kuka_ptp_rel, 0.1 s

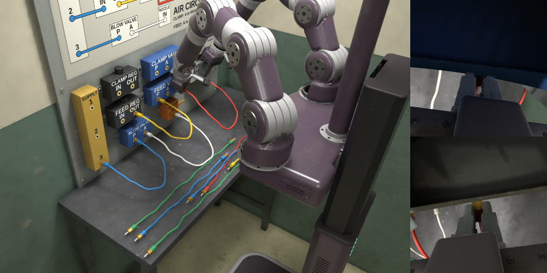R joints 12 30 29 89 57 19 -63, 552 -234 1023, 42 19 -89, 2 -98 -20, 13. L joints -26 36 30 77 -92 -13 129, 552 -103 1023, 42 -45 -79, 0 -87 49, 13. Torso joints 815. Base. Camera -219 857 1693, 45 -67 -59, -81 -58 3

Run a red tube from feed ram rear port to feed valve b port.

R: PTP_REL {A1 -0.18, A2 1.05, A3 -1.02, A4 -0.49, A5 -1.20, A6 0.19, A7 1.42}
R: GRIP(0.0)
L: PTP_REL {A1 0.24, A2 1.57, A3 -2.13, A4 0.24, A5 -1.63, A6 -0.19, A7 1.48}
L: GRIP(0.0)
